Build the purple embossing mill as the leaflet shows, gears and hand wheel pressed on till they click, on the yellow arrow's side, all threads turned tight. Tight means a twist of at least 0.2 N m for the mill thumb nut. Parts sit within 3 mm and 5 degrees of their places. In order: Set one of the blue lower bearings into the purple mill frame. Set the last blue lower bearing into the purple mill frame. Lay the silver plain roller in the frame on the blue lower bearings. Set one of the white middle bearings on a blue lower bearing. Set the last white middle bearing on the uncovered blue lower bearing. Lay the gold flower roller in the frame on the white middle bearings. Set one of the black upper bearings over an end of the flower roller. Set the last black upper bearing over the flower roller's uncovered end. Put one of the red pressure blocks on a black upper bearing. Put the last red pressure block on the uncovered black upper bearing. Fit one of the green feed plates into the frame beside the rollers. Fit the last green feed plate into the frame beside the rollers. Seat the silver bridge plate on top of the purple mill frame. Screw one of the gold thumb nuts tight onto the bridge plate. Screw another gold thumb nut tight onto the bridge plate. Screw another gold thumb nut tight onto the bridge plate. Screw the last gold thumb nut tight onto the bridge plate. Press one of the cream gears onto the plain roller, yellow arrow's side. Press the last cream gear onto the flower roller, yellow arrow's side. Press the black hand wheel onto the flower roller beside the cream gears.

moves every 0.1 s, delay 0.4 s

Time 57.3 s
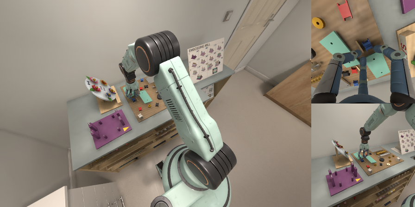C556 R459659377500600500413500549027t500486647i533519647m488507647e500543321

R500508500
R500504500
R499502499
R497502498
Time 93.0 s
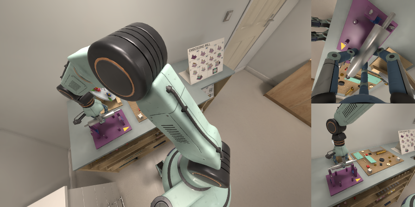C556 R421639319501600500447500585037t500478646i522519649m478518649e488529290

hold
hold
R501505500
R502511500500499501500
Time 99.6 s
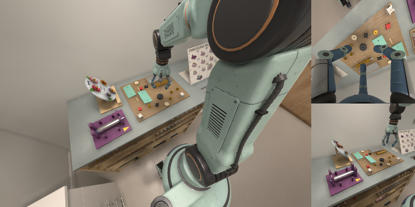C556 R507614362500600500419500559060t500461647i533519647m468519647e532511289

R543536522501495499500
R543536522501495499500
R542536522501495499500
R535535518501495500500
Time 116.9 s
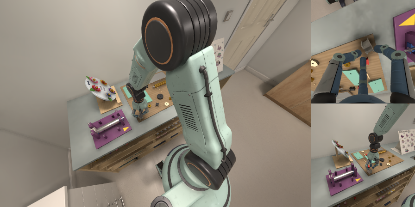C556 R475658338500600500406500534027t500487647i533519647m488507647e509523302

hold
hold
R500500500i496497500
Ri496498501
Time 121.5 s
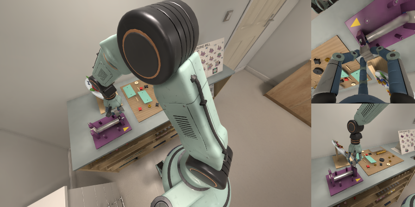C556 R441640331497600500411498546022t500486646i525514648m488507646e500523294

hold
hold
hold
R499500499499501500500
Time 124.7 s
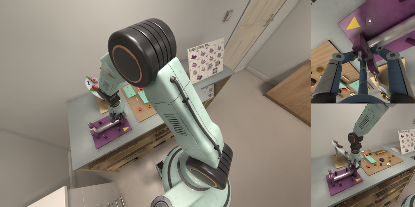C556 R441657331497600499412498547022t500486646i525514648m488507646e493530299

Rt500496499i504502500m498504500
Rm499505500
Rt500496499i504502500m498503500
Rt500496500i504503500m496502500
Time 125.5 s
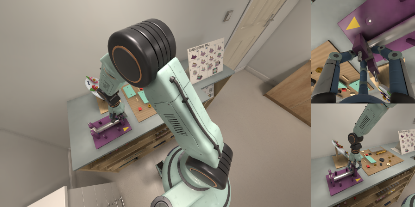C556 R441657331497600499412498547031t500480646i529516647m485510646e493530299

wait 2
R500488500
R501473500
R502461501
R505457506500501500500t500499500i501501499m499500500
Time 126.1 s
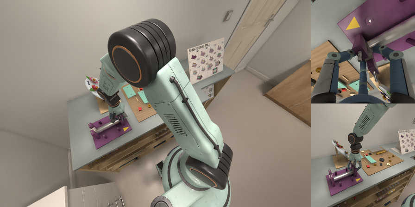C556 R441657331497600499412498547036t500478646i530517647m482511646e493530299

R517469523500504499500
R530484540499507499500
R536492548499508499500
R538495549500508499500
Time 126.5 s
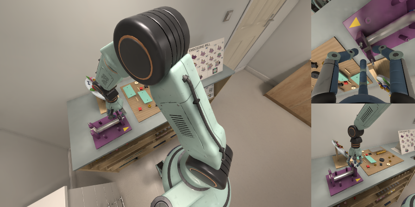C556 R442647331497600500412497547036t500478646i530517647m481511646e498525296

R538495548500508499500
R537495548501508499500
R538496549501508499500
R537498549501509499500
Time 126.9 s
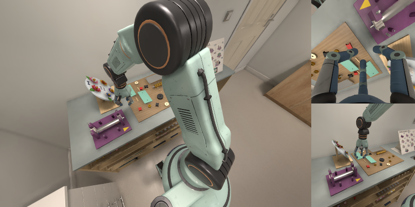C556 R455637349497600499417498556038t500477646i531518646m481511647e506522299

R537503548500509499500
R537508548500508499500
R536513547501508499500
R536515547501508499500
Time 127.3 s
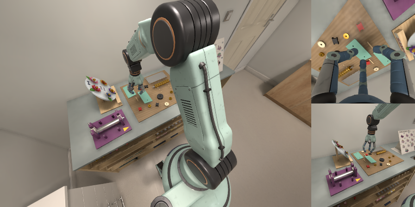C556 R470635368498600499424499565038t500477646i531518646m481511647e512524307

R535516546501508499500
R536517546501508499500
R536517547501508499500
R535517546501508499500
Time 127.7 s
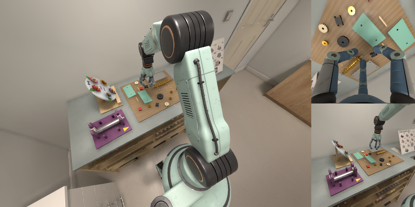C556 R486638389499600499433500574038t500477646i531518646m481511647e517532320

R530519538501507499500
R523521529501505500500
R512522517501503500500
R503521506
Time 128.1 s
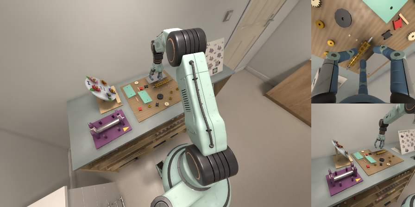C556 R505646412500600499444501583038t500477646i531518646m481511647e522545333

R499513500
hold
R500500500501500500500
hold
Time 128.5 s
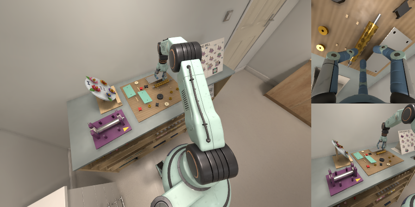C556 R513655422500600499449501586038t500477646i531518646m481511647e526558343

hold
Rt500494500i502501500m497502499
hold
Rt500493500m496502499
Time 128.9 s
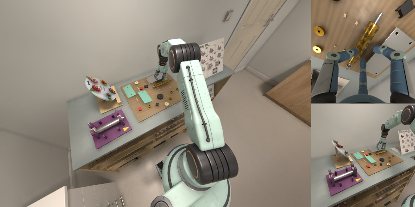C556 R513657422500600500449500586038t500477646i531518646m481511647e526560343

Rt500493500m495503500
Rt500492500m495503501
Rt500492500m494503501
Rt500494500m494503501
Rm495503500
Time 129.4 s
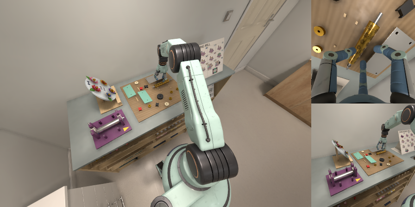C556 R513657422500600500449500586045t500471646i532519646m478513646e526560343

Rm496503500
hold
hold
hold
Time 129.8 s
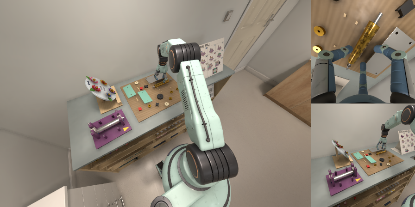C556 R513657422500600500449500586056t500462646i533519646m472516646e526559343

R499509500
R499517499
R499520500
R500517500
R500515500501501500500
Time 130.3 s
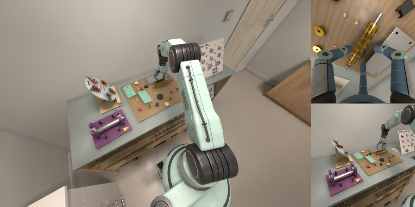C556 R513657422500600500449500586060t500461646i533519646m468519646e526559343

R500514500
R500508500
R500502500
hold
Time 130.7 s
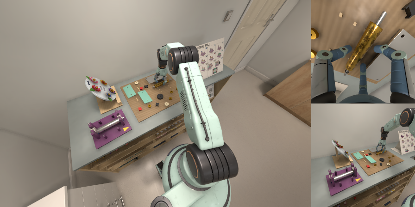C556 R513665422500600500449500586060t500461646i533519646m468519646e526563345

hold
Rt500510500i493496500m507496500
Rt500509501i495497501m505497501
Rt500510501i494497501m506497501
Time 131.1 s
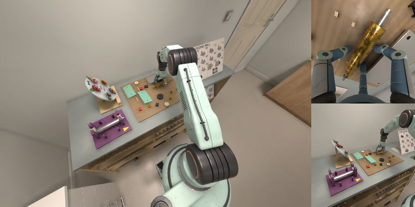C556 R513668422500600501450500587060t500461646i533519646m468519646e525565346

Rt500510501i494496501m506496501
Rt500510500i493496500m507496500
Rt500512499i492495499m508495499
Rt500515496i492494498m508493498
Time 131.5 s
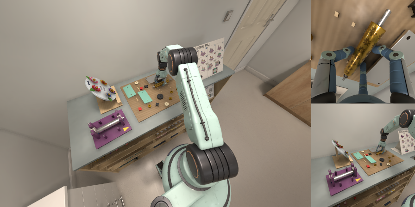C556 R513668422500600501450499587049t500468647i528516647m472516647e525565346

Rt500518493m506493498
Rt500518492i496493499m504493499
Rt500517492i498493499m503493499
Rt500516492m502493499
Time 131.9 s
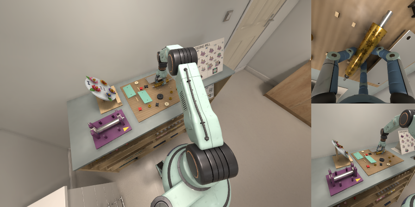C556 R513668422500600501450500587038t500474649i523515648m477515648e525565346

hold
hold
R499495501
R499489501
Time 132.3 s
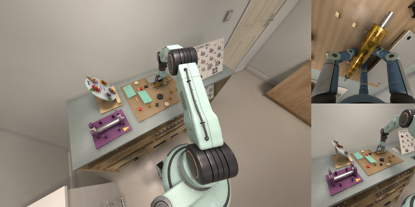C556 R513668422500600501450500587037t500476648i522516649m478517649e525565346

R500481500
R501476499
R501478499
R500483500
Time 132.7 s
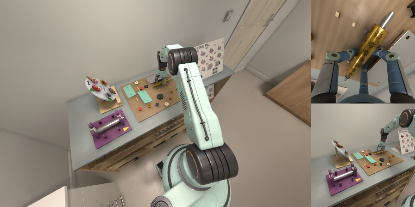C556 R512667422500600501450500587037t500476647i522517649m478517649e525565345

R500491500
R500496500
hold
hold
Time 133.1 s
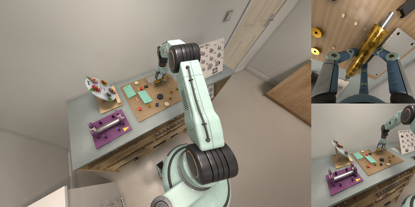C556 R513659422500600501450499587037t500477647i523517649m478517649e526560343

R494494493
R486488484
R477483474500499499500
R470481466
R466478461
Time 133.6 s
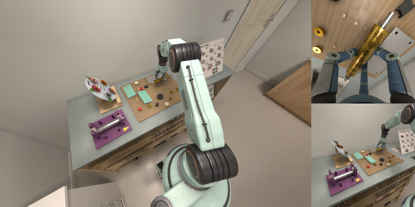C556 R513657422500600501450499587037t500477647i523517649m478517649e526559343

R465477460
R465477460
R464478459
R464478459499499501500
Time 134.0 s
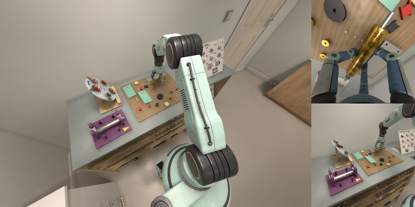C556 R503651411501600501450500586037t500477647i522517649m478517649e521548336

R464477459
R465477459
R465479459
R463484459499499500500
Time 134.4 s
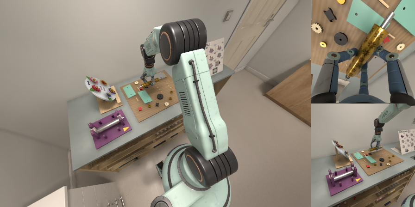C556 R488642394501600501449499586037t500477647i522517649m478517649e516535323

R463490459
R462496457
R462500456499500500500
R463503457
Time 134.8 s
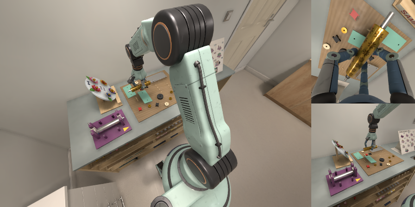C556 R472632376500600501449499586037t500477647i523517649m478517649e512527311

R462503457
R462503457499499500500
R462503457
R461503457
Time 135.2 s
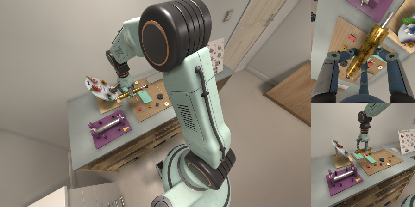C556 R455630357501600501448500586037t500477647i523517649m478517649e506524302

R463503458
R466503461
R471505467
R482511480500499501500
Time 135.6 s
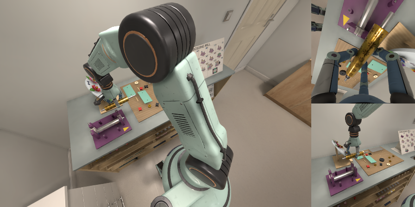C556 R438632338502600501447500585037t500477647i523517649m478517649e499524295

R492517491
R499518498
R500516500
R500509501
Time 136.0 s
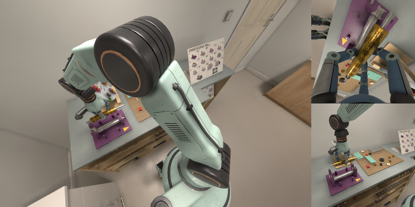C556 R423634322502600501447500585037t500477647i523517649m478517649e491527290

hold
R501499500
hold
hold
